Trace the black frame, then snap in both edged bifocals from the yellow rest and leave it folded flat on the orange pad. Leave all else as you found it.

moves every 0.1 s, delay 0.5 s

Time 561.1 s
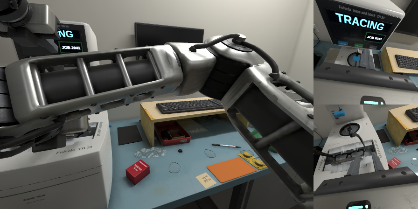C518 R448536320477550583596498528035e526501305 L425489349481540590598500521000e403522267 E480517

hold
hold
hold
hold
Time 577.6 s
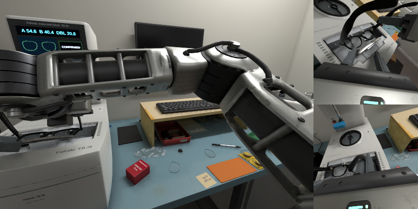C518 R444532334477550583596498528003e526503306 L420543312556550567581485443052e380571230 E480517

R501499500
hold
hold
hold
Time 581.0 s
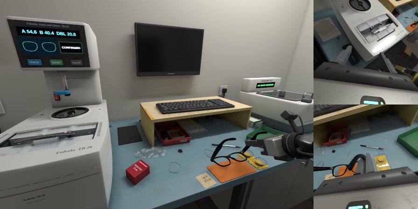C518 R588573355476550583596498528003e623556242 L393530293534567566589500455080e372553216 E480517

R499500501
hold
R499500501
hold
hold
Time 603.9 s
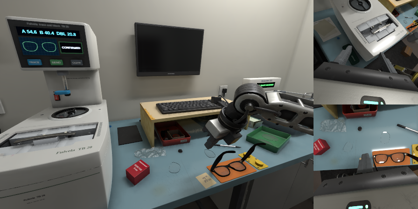C518 R544568344482589542592499539000e614537285 L393530293534567566589500455080e372553216 E480517

hold
R512501504
R524503509
R527508511
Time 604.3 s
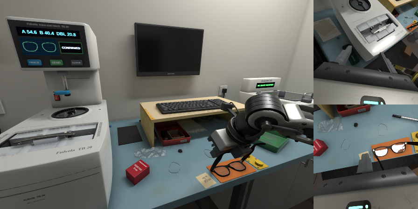C518 R546571337485586548595500530000e617539279 L393530293534567566589500455080e372553216 E480517

R524513512
R520518512
R517521511
R512524511
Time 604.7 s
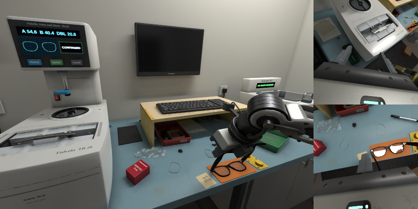C518 R550571338485587548595500530000e618540278 L393530293534567566589500454080e373553216 E480517

R508525510
R504521507
R501517504
R498513503
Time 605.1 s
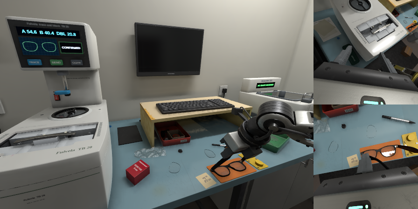C518 R560577343485587548595500530000e621542271 L393530293534567566589500455080e372553216 E480517

R498507504
R499487510498500500500
R501467517496500499500
R507460520496500498500
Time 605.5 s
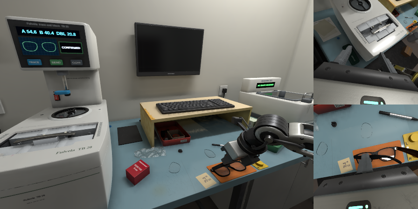C518 R563587347485587548595500530000e621542269 L393530293534567566589500455080e372553216 E480517

R516464520496500499500
R532472520
R546480520500500500500
R553486518
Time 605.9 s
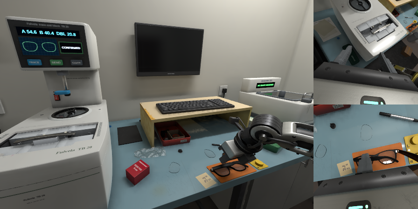C518 R562585350485588546595500530000e621542272 L393530293534567566589500455080e372553216 E480517

R552489514502500500500
R539495500503500500500
R525503485503500500500e509511476 Le501500500
R515507475503500501500e510516470
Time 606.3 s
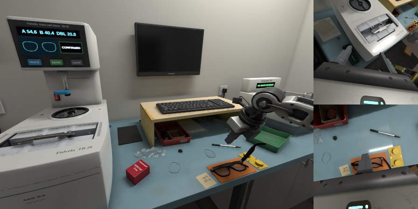C518 R572571359486590542595501530000e618540278 L393530293534567566589500455080e372553216 E480517

R509509473503500501500
R505507482502500500500
R501502494
hold
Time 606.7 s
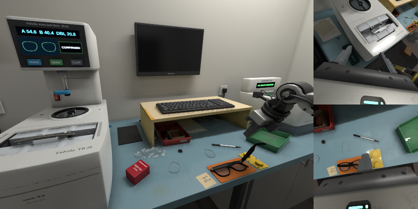C518 R591568361486589544595500530000e620541273 L393530293534567566589500455080e372553216 E480517

hold
R488501496
R477504493
R473509494
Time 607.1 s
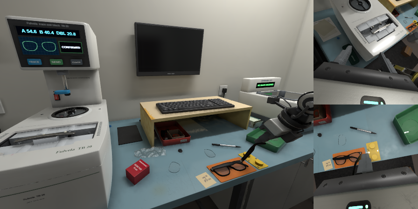C518 R595570353485586548595500531000e623546262 L393529293534567566589500455080e372553216 E480517

R475514496
R477519498
R480521500
R484523501
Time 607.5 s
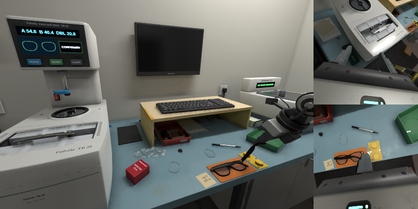C518 R591571352485587548595500531000e623546261 L393529293534567566589500455080e372553216 E480517

R490523503
R495518503
R498512502
R499508502
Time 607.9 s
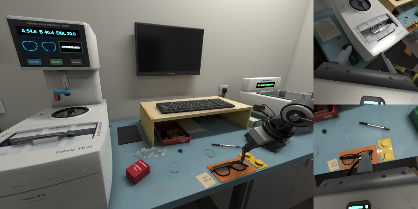C518 R581578350485587548595500530000e623545262 L393529293534567566589500455080e372553216 E480517

R499507502
R500505502
hold
hold
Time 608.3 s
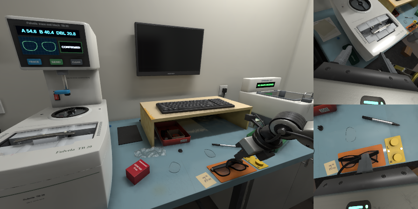C518 R577586351485587548595500531000e623544264 L393529293534567566589500455080e372553216 E480517

hold
R504486495501500500510
R506470489502501501532e502508487
R507465482503501501500
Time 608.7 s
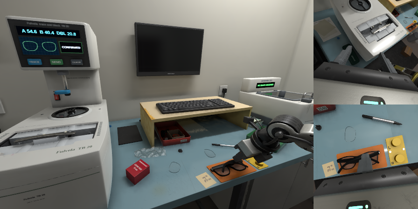C518 R577588352485587548595500531000e623544264 L393529293534567566589500455080e372553216 E480517

R506470477503501501525
R507474475503501501500
R507474474503501501524
R506474473504502501500
R505477474504502501500
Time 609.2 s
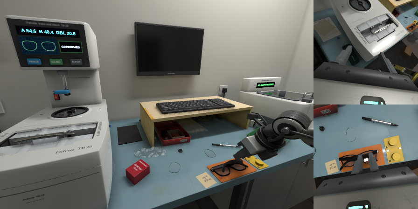C518 R578582349485586549595500530031e623546261 L393530293534567566589500455080e372553216 E480517

R503486484e499509490
R501495495
hold
hold
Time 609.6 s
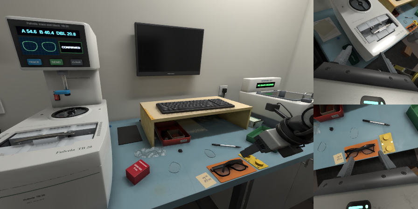C518 R581570339484583554596500529080e624550252 L393530293534567566589500455080e372553216 E480517

hold
hold
hold
hold
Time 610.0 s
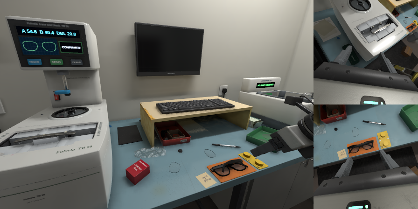C518 R582563332484581557596500527080e624553246 L393529293534567566589500455080e372553216 E480517

hold
hold
hold
hold
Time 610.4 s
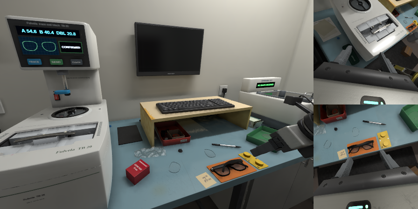C518 R582563332484581557596500527080e624553247 L393529293534567566589500455080e372553216 E480517

hold
hold
hold
hold
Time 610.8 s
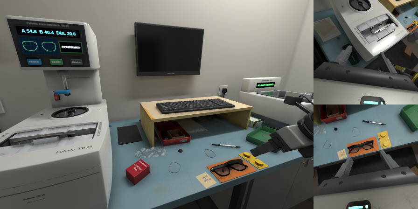C518 R582563332484581557596500527080e624553247 L393529293534567566589500455080e372553216 E480517

done
